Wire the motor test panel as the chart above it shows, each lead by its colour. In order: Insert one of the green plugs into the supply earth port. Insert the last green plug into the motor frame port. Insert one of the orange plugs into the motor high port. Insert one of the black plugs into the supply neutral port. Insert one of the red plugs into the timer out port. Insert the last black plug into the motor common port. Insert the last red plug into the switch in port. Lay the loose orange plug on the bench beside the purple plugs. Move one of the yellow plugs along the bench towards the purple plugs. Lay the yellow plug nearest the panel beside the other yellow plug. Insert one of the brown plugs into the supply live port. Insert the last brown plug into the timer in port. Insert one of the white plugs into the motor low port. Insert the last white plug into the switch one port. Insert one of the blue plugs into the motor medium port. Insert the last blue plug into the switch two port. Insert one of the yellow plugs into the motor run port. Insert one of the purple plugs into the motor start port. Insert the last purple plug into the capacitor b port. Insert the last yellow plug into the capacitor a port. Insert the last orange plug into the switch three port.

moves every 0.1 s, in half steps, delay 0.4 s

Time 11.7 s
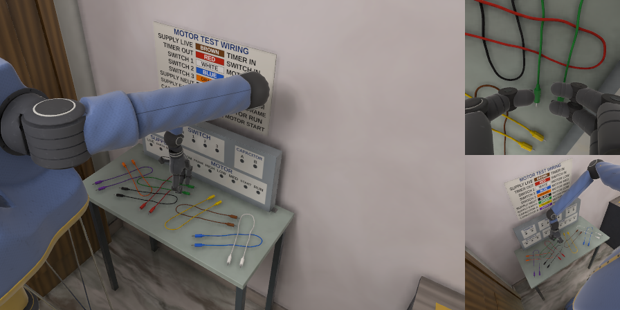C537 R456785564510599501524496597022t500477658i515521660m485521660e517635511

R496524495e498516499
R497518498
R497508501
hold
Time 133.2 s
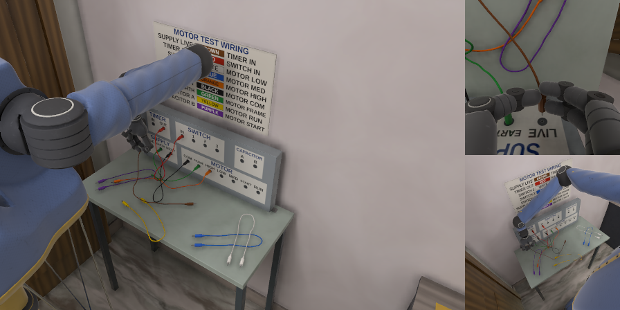C537 R404771612506599508420500560000t500487660i515504660m485514661e472630549

R504500508
R504502508
R504506508
R503504509
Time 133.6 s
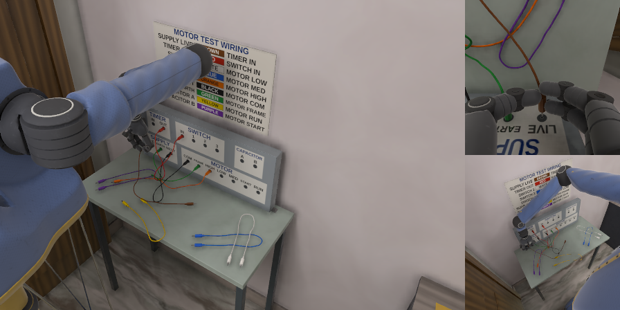C537 R405771614508599511420500559000t500487660i515504660m485514661e472630549

R504498512
R505494513
R507496515t500518487i500486491m500483491
R507496515t500520486i500485490m500482490
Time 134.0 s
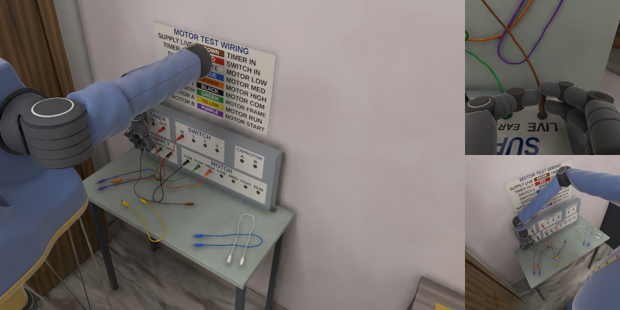C537 R406772616508599511420500559000t500487660i515504660m485514661e472631549

R510494517t500522485i500484489m500481489
R510496517
Rt500522484
hold
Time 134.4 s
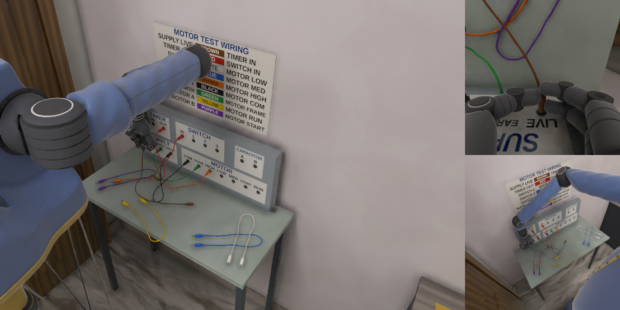C537 R407772618508599511419500559000t500486660i515504660m485514661e471631549

hold
hold
hold
R503494507
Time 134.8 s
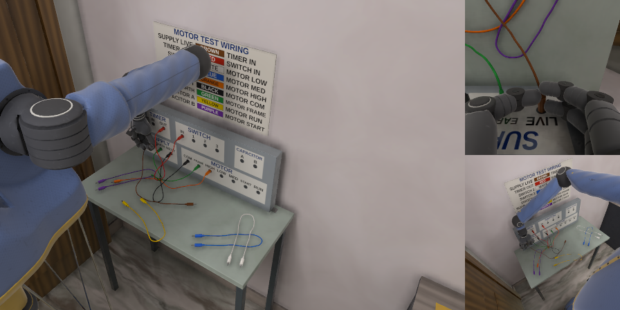C537 R408772619508599511419500559000t500487660i515504660m485514661e471632549

R501496503t500516488i500490492m500486491
R497496501t500504495i500503497m500496496
R498496499t500494499i500513499m500504498
Rt500492500i500514500m500506499
R497490498t500492500i500512501m500506500
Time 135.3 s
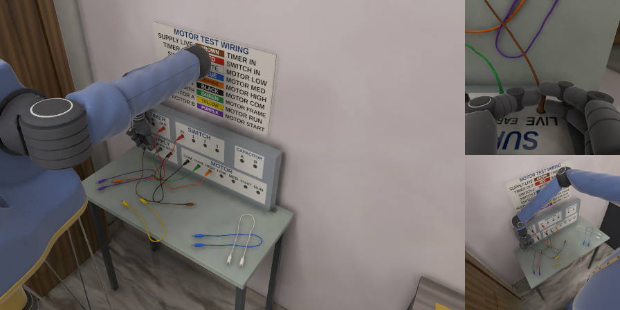C537 R408772618508599511419500559000t500487660i515504660m485514661e471631549

R493480495t500497500i500505501m500503501
R491468492t500498499i500503500m500502500e503480499
R485462473500504500500t500498500i500502500m500502500e506476499
R475464449498508499500e511482495
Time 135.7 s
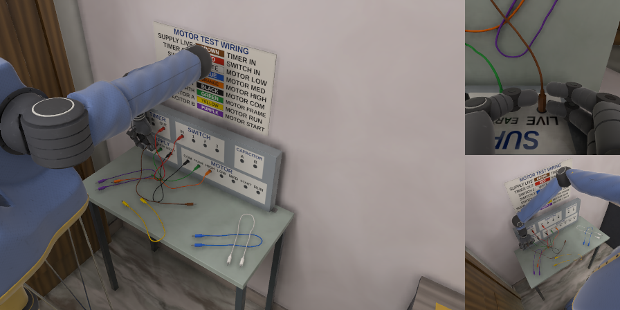C537 R408772618508599511420500559017t500479659i515518660m485519660e472631549

R463476424498512499500e512496493
R455488406500514500500t500505500i500496500m500496500e509508494
R449496397498516499500t500506500i500495500m500495500e504510498
R447496396497518501500i500495500m500495500e497516501
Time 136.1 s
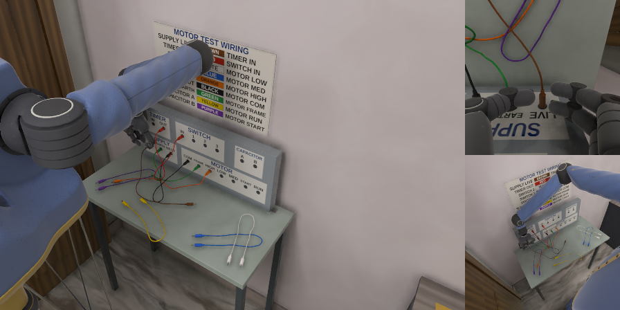C537 R404765612508599511421500562022t500477659i515521660m485521660e473626548

R454494394497518501500t500504500i500495500m500495500e501516498
R470496392498520499500t500503500i500495500m500495500e505516496
R498494392498524499500t500503500i500495500m500495500e525512485
R531494398497528501500t500504500i500495500m500495500e547508469
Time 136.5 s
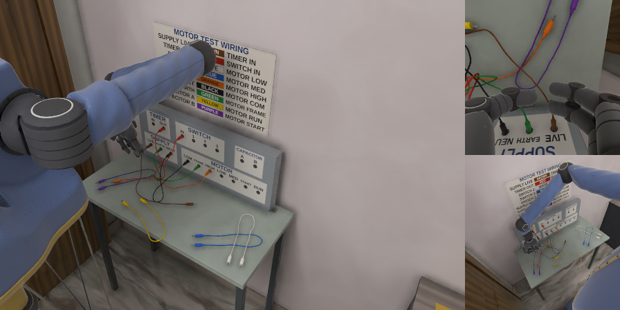C537 R394763590509599510430499571012t500482659i515517660m485517660e475627547

R563492412496530502500t500504500i500495500m500495500e572500452
R584494424496528502500t500504500i500495500m500495500e586498438
R592494432497526501500t500504500m500497500e595494429
R593492438497522501500t500502498i500498499m500498499e592490422
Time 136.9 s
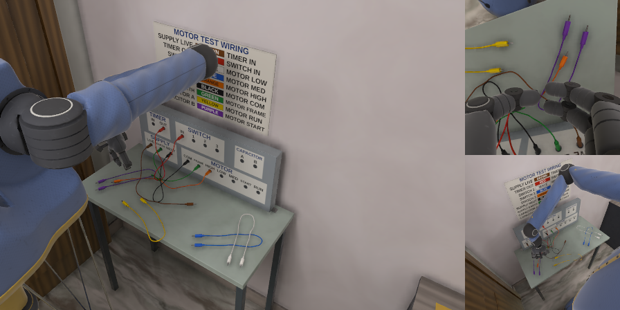C537 R395762567511599508444499583003t500486659i515511660m485511660e480629544

R592492437497512501500t500508495i500493496m500493496e593490413
R592492437t500514491i500488493m500488493e594492405
R593492438499500502500t500517488i500486491m500486491e589488394
R596494444t500509495i500493496m500493496
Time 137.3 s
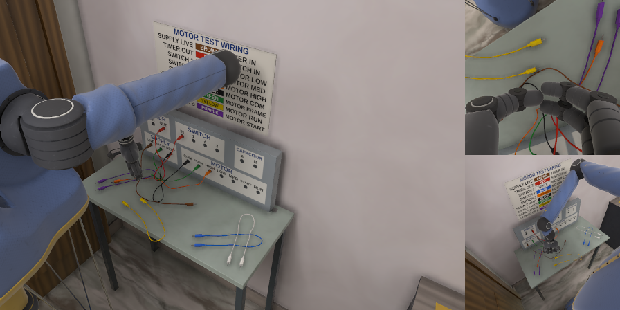C537 R415761552510599505461499592000t500491659i515507660m485507660e500628529

R601498465t500503499i500498499m500498499
R603504491t500501500i500499500m500499500e563490398
R591520519t500499500i500501500m500501500e544498426
R572538540498502499500t500497501i500502501m500502501e523514460
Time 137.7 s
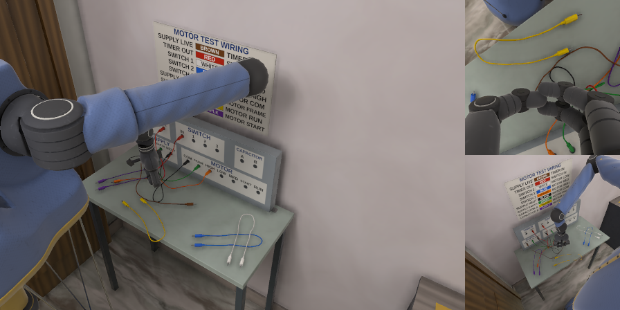C537 R437760538509599505462499593000t500495656i515503658m485503658e520625507

R545558533500510500500i500502501m500502501e508534481
R521570519500522500500e499546497
R505574506501530498500e493554507
R498570499501534498500
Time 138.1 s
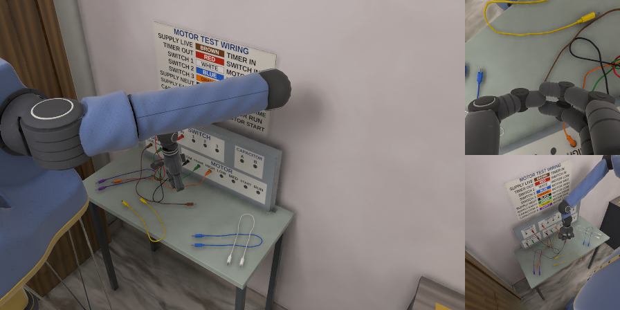C537 R458765541509600503463500593000t500493657i515505659m485505659e530625492

R497556498501530498500t500507496i500494497m500494497
R496538499503520499500t500510494i500492495m500492495
R496518499503510499500t500504496i500497497m500497497
Rt500491501i500510500m500510500
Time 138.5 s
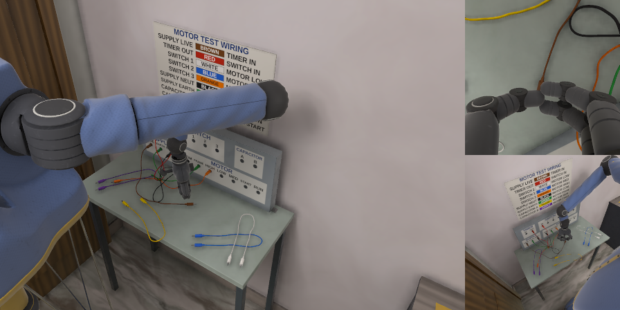C537 R461782544509600501483501599000t500491658i515506660m485506660e528636493

Rt500483504i500516502m500516502
R497496501500500500500t500484504i500516502m500516502
Rt500491501
Ri500504500m500504500
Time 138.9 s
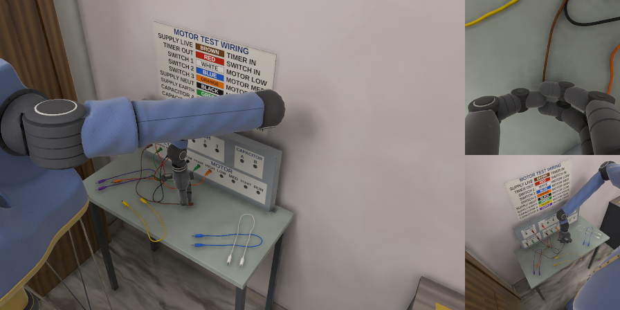C537 R461787544510600501493500600000t500492656i515506658m485506658e527641493

Ri500501500m500501500
hold
hold
hold
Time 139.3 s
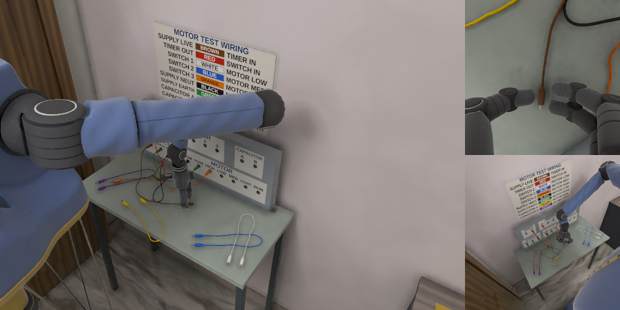C537 R461787544510600501493500600022t500477658i515522660m485522660e527641494

hold
R499510497500502500500
R501524498500504500500
R499528497e497516501
R497522498
R498512499
hold
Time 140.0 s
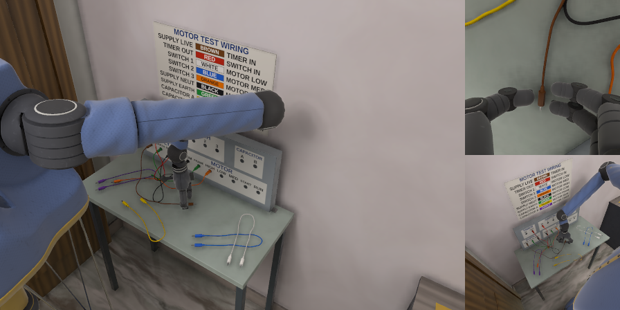C537 R461790544510600501494500600022t500477659i515522660m485522660e527643493

hold
Rt500505500i500497501m500496500
Rm500495500
Rt500505500i500496501m500495500
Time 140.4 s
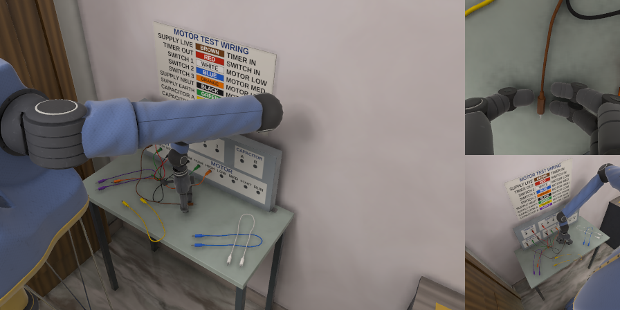C537 R461793544510600501494500600022t500477658i515521659m485522660e526644494

Rt500503500i500496501m500495500
Rt500503500i500496501m500495500
Rt500503500i500496501m500495500
Rt500503500i500496501m500495500
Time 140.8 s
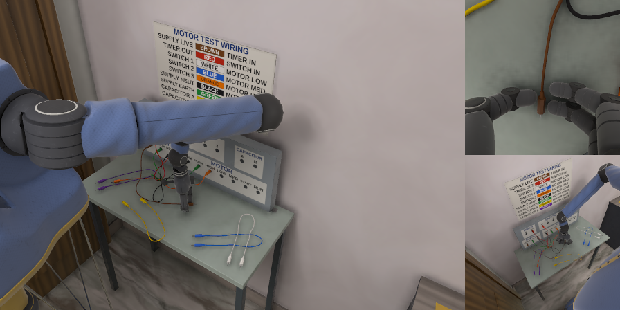C537 R462793544509600501494500600014t500482658i515518659m485517660e526645494

Rt500498500i500496501m500501500
Ri500496501
Ri500496501
Ri500496501
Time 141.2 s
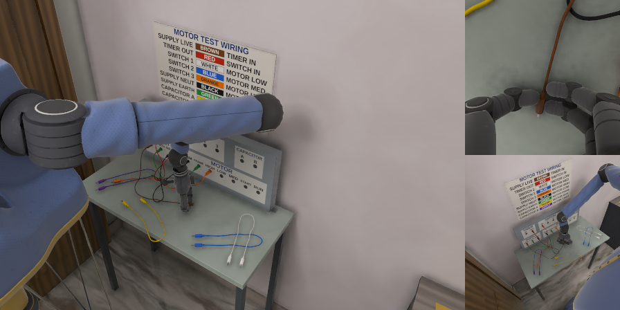C537 R462793544509600501494500600006t500484659i515513659m485513660e526644494

Ri500496501
Ri500496501
Ri500495501
Rt500502499i500501500m500499499
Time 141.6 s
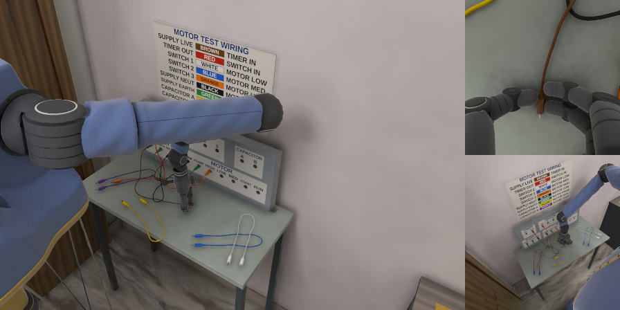C537 R462793544509600501494500600008t500482659i515510660m485514660e526644494

Rt500508497i500497498m500495498
Rt500513493i500493495m500490495
Rt500515492i500489494m500487494
R497498498t500514492
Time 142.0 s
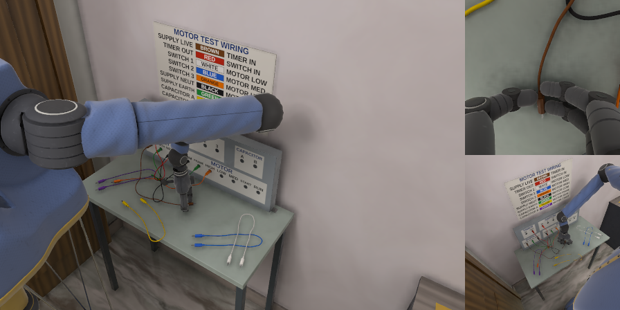C537 R461793544509600501495500600006t500482659i515505660m485514660e526644494

R497490498
R497480498t500512493i500491495
R498468499500494500500t500510495i500493496m500490495
R498460499500490500500
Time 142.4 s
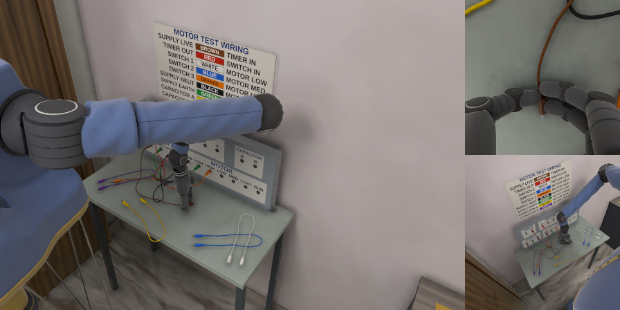C537 R461793544510600501494500600001t500486658i515504659m485514660e526645494

R498460499500490500500
R497468501500490500500e504476498
R496482499e503484499
Re501498498
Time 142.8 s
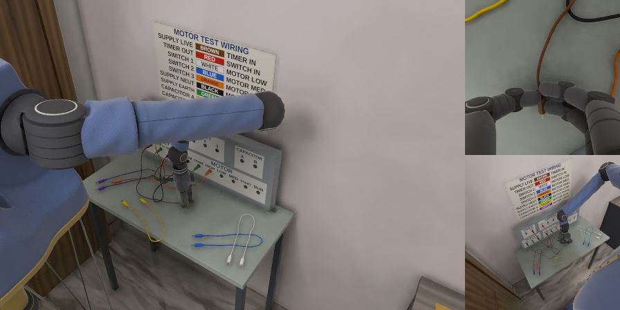C537 R461788543509600501490500600001t500486658i515505659m485514660e528641493

R498498499
hold
R497494498498498499500t500512493i500491495m500488494
R491482496500492500500t500513492i500490494m500487493
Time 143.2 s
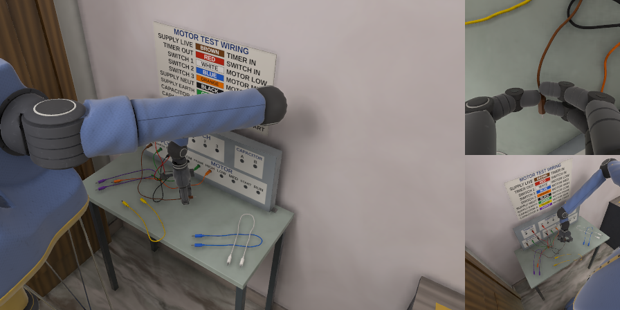C537 R461784544509600502486500599001t500486658i515505659m485514660e528638493

R482468495500484500500
R470448491500472500500
R457430488500464500500i500490494e499456509
R446414490500476500500t500514491i500489493m500486492e491448520
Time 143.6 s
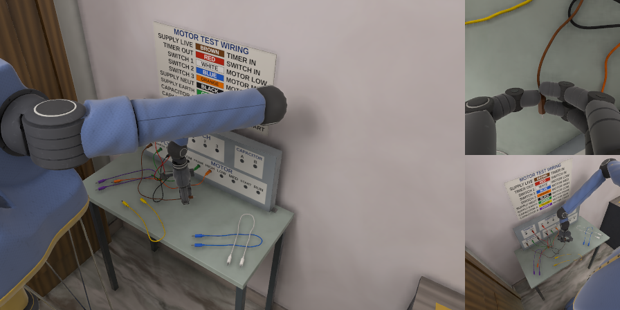C537 R461782543509600502483500599001t500486658i515505659m485514660e528637493

R437406493498490499500t500516490i500487493m500484492e484446535
R428410509498498499500t500518488i500486491m500483490
R423418527t500519488i500485491m500482490
R417432543t500519487
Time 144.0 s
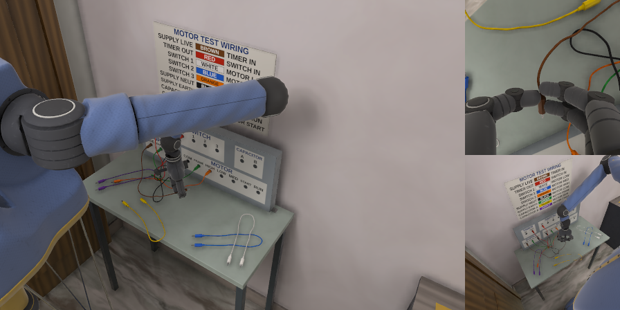C537 R452768541508600504463499593000t500486658i515504659m485513660e528628495

R417446555e441470579
R414452565t500518488i500486491e436468580
R414456569t500515491i500489493m500485492e435476574
R415460571499496502500t500514492i500490494m500486493e435478567
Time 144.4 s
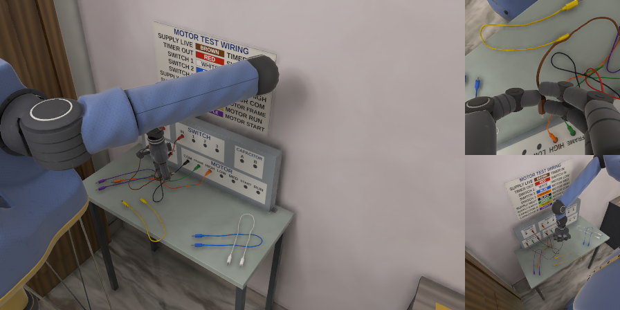C537 R436750547509600504462499593000t500486658i515504659m485513661e518618510

R417460572499492502500
R422462575500486500500
R431466584502480501500e433474551
R455476595502470501500e435442543
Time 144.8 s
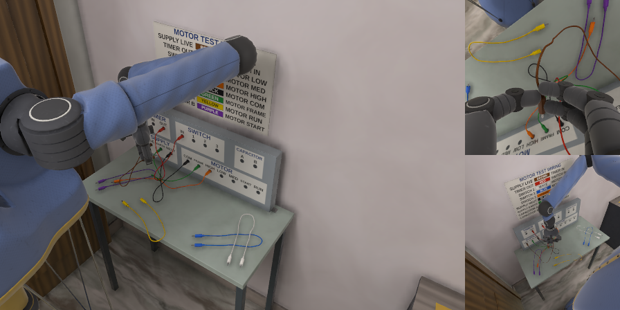C537 R417741562508600503461500592000t500486659i515504660m485513661e502611527

R481486603502460501500t500515491i500488493m500485492e448450530
R505496605502454501500t500517489i500487492m500483491e473478515
R525508595502456501500t500519487i500485490m500482489e491500506
R530516576502470501500t500520487m500481489e497512505
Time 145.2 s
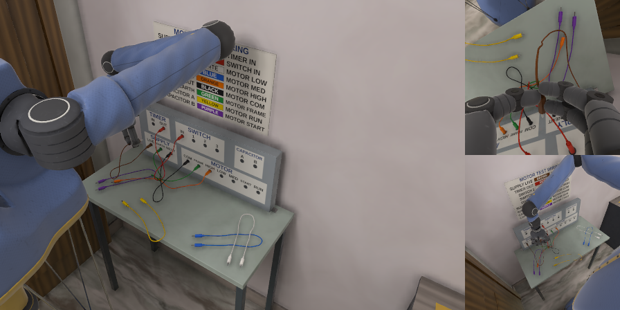C537 R403734581508600504447501585000t500486659i515504660m485513661e486603539

R528522558502484501500i500485490
R521522541502492501500e506536502
R515518525e507536500
R508510510t500519487e506522499
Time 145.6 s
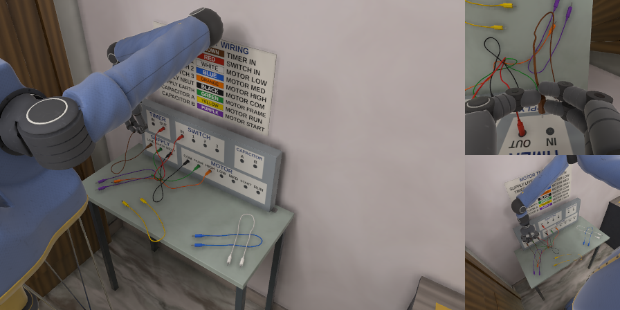C537 R406735602506600505424501565000t500486659i515503660m485513661e480600543

Rt500516490i500488492m500484491
Rt500515491i500489493m500485492
hold
R498498499501500498500
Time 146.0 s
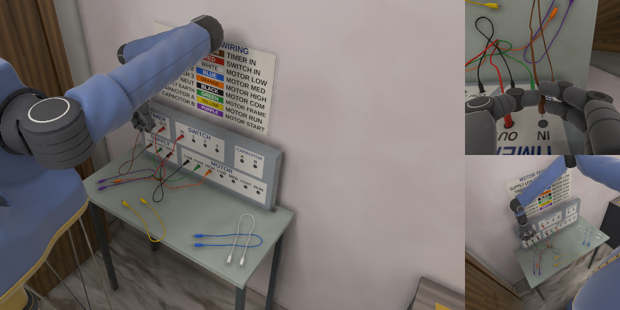C537 R410740609505600506422500563000t500486659i515503660m485513661e481606543

hold
R499496504
R502494511503500499500
R504496512
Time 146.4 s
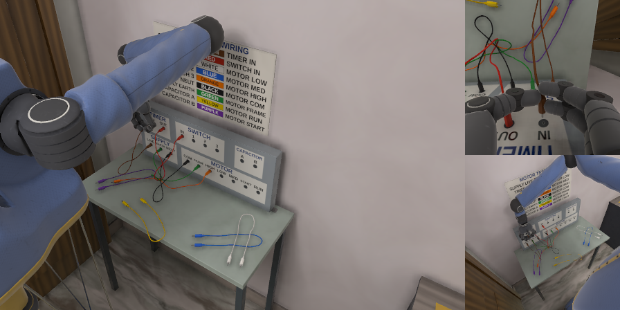C537 R410740608505600506422500563000t500486659i515503660m485513661e481606543

R503500509501500498500
R504504508
R504506508
R503504509
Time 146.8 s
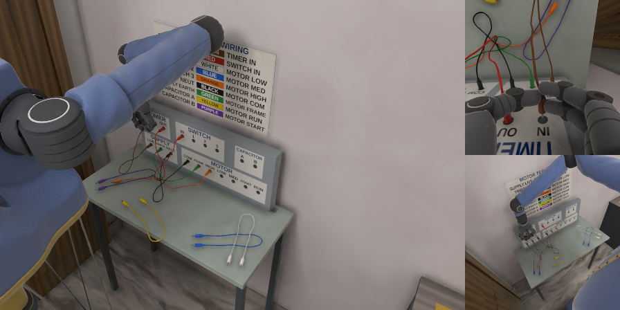C537 R411739611505600508422500563000t500486659i515503660m485513661e481605543

R505498511
R507496512t500517489i500487492m500484491
R507496515t500519487i500486490m500482489
R509498516t500520486i500484489m500480488
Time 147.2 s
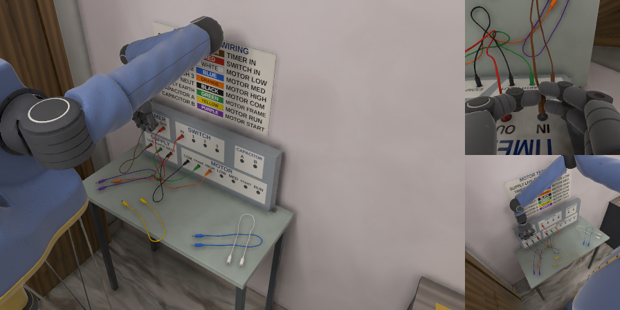C537 R412741613506600507422500562000t500486659i515504660m485513661e480606543

R511498520
hold
hold
hold
